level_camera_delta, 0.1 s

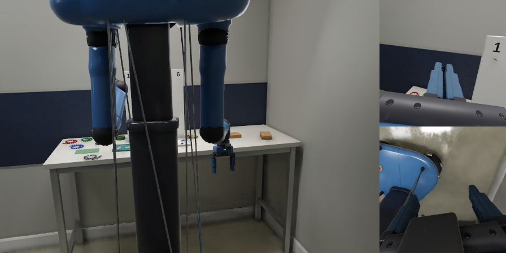R 160 556 1400, 0 99 -15, 93 5 37, 94. L -444 119 1586, -48 -5 87, 86 14 49, 8. Base. Camera 1283, 0 23 97, 100 2 0

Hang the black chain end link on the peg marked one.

R500500500 L545499535501518494493 B500500500
